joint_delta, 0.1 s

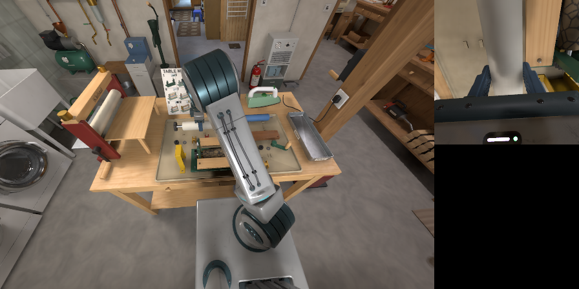R joints -37 36 -21 97 16 50 -82, 555 195 158, 0 0 -100, -100 -1 0, 47. Torso joints 600. Base. Camera -3 145 742, 59 -4 -81, -7 -100 0

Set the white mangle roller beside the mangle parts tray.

R511577517411512508514490 B500500500
